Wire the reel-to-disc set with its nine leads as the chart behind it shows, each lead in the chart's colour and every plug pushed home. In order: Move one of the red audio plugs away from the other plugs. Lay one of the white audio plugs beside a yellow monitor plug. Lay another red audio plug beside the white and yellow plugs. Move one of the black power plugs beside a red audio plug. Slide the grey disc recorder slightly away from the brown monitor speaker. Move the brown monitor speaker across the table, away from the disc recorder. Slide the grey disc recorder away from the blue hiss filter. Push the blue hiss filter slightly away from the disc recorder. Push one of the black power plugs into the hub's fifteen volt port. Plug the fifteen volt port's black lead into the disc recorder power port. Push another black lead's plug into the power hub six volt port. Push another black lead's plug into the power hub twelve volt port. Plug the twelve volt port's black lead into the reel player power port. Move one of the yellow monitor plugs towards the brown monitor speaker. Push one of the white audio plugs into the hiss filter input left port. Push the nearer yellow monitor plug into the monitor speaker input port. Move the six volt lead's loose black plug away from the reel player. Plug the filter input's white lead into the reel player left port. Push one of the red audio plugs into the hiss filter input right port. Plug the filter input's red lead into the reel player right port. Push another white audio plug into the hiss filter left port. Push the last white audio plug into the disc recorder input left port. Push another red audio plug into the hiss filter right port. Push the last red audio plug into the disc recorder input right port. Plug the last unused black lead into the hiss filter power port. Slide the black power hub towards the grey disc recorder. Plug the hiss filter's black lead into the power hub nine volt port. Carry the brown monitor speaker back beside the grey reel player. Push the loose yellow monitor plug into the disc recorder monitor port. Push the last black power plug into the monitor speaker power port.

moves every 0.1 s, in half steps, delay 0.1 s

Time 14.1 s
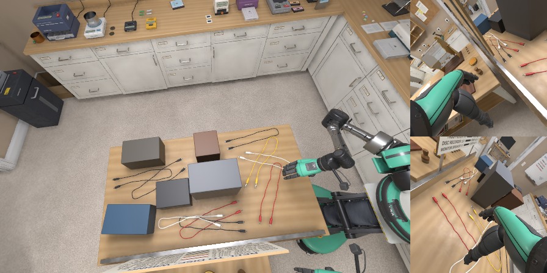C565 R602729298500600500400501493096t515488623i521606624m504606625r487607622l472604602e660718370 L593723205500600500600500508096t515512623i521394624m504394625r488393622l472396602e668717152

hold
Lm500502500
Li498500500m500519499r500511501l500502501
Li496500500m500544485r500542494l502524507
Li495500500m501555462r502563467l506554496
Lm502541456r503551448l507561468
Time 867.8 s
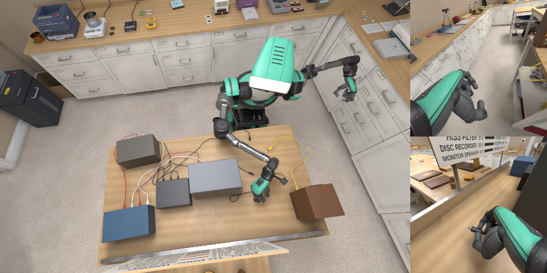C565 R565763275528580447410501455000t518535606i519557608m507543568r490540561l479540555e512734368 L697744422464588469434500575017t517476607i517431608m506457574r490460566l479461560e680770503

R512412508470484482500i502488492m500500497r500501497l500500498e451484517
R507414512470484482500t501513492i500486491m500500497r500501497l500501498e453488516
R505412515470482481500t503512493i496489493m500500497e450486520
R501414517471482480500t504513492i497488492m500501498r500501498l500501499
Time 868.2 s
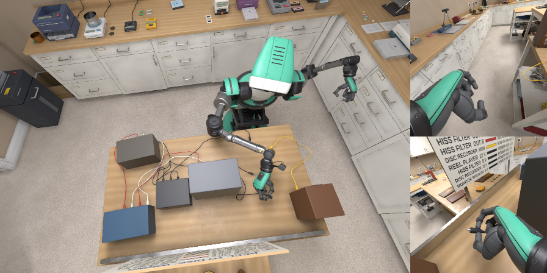C565 R569743277546561435418502443000t516535606i520556608m507543564r490541557l478540552e500730372 L697744422464588469434500575017t517476607i517431608m506457574r490460566l479461560e680770503

R499408518473482479500l500501499
R498412521474482481500t502512494i502489493m500501499r500502499l500501499
R498412521473482479500t502513493i500487492
R498412521474482476500t502512493i499488492e465494520
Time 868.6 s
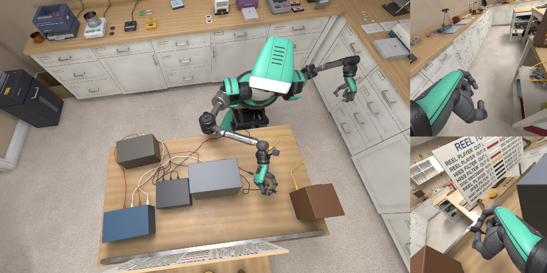C565 R569726281560543432425501434001t518535606i522556609m507545563r490542556l478541551e493730375 L697744421464588469434500575017t517476607i517431608m506457574r490460566l479461560e680770503

R498412521476482476500
R498410521477482477500
R500410520479482477500i502489493
R499408522479484477500t502513493i502488492e483498512
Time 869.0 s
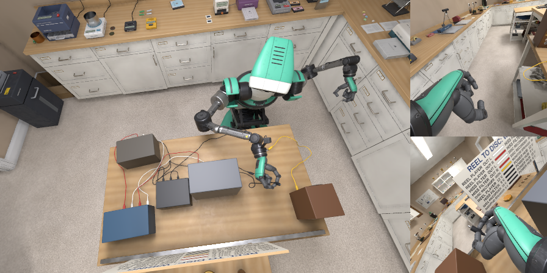C565 R569706285574520436434502425001t518535606i519556608m507545562r490543556l478542551e487729378 L697744421464588469434500575017t517476607i517431608m506457574r490460566l479461560e680770503

R496408526482484479500t503514492i503486491e486488513
R495404528486486482500t503515491i502485490e491484510
R493402529488486483500t502514492i500486491e495480509
R496402530488486483500t502512494i502489493e499480507
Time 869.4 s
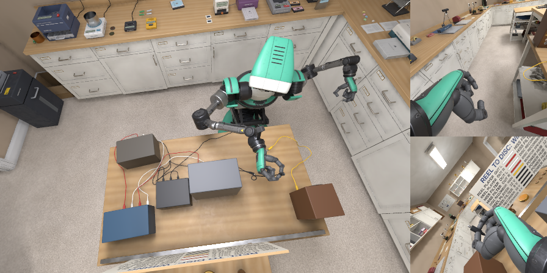C565 R569686291582501443443502418000t518535606i519556608m507545562r490543556l478542551e484727380 L697744422464588469434500575017t517476607i517431608m506457574r490460566l479461560e680770503

R494400531488486483500
R494400531490486482500t502513493i502487492
R494402531490486482500t502514492i502486491
R494402531490486482500t502517490i503484489e511472504
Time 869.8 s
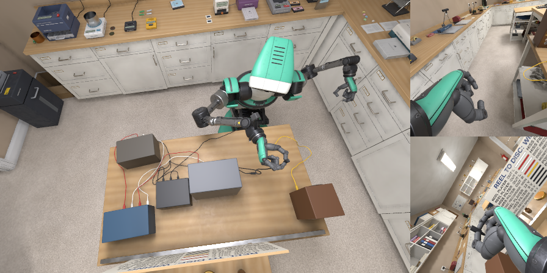C565 R568665297587487452452502412001t519535606i518556608m507545562r490543556l478542551e485723381 L697744422464588469434500575017t517476607i517431608m506457574r490460566l479461560e680770503

R496402530491486484500t502519488i504482487
R494402531493486484500t502519489i504483488
R494402531493488484500t502514492i503486491m500501500r499501499
R495402533493490484500t502517490i503484489e525466502
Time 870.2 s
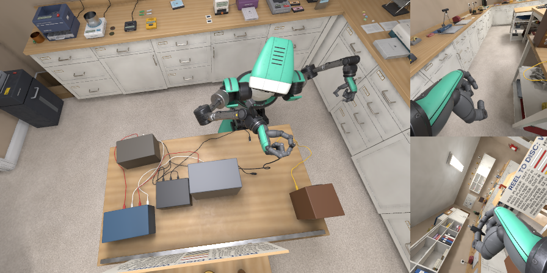C565 R567641304589473463462502408001t518535606i519556608m507545562r490543556l478542551e489716382 L697744421464588469434500575017t517476607i517431608m506457574r490460566l479461560e680770502

R496402535494490485500t503519488i504482487e528460505
R496402535494492487500i504483488e532456508
R497406532497492488500t502514492i503486491l500501500e537454510
R497402534497492488500i503487492
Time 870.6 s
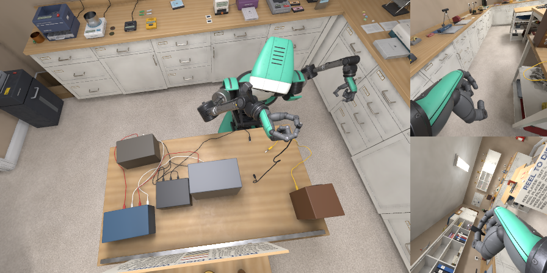C565 R566623311588464469468502405001t518535606i518556608m507546562r489543555l478542551e494710382 L697744421464588469434500575017t517476607i517431608m506457574r490460566l479461560e680770503

R496404535497494488500t502513493i503488492
R496404535496494486500t502515491i503485490
R497410532497494488500t502518489i504483488l501499500
R499442522497496493500t502520487i504481486
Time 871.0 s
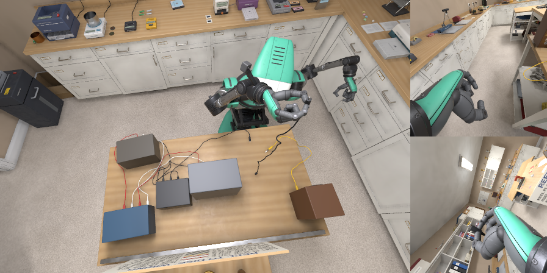C565 R565602318586456475473502404001t518535606i519556608m507546562r489544555l478543550e504699386 L697744421464588469434500575017t517476607i517431608m506457574r490460566l479461560e680770503

Rt503522485i505479484
Rt503524483i505477482
Rt503521487i505480486
Rt502517490i504484489m500500499r500501499l500501499
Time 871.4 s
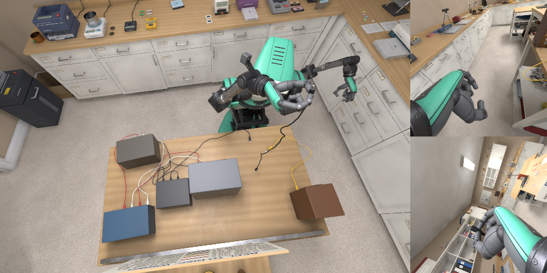C565 R565597320585454476474502403001t518535606i518556608m507546562r489544555l478542550e509695388 L697744421464588469434500575017t517476607i517431608m506457574r490460566l479461560e680770503

Rt502512493i503488492
R501498502t501511494
R501498502r500499500l501500501
hold
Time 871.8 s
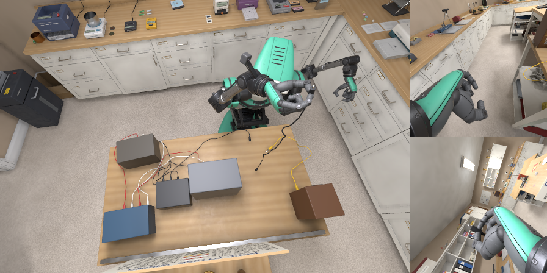C565 R565597320585454476474501403001t518535606i518556608m507546561r490544555l478543550e509695388 L697744421464588469434500575017t517476607i517431608m506457574r490460566l479461560e680770503

hold
R500498500
hold
hold
